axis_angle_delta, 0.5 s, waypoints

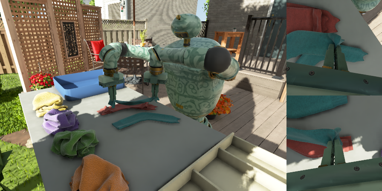R 621 -62 897, -1 -1 -100, 100 1 -1, 4. L 431 40 897, 0 -1 -100, -55 84 -1, 4. Base. Camera 975 620 1232, -58 -72 -39, -78 62 1

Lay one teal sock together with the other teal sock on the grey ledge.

right position: -0.3 7.4 -1.8; rotation: 0.51 -0.86 -0.07 0.3; gripper: 0.3
left position: -0.4 7.4 -1.8; rotation: 0.88 0.47 0.04 0.4; gripper: 0.6
base: 0.0 0.0 0.0
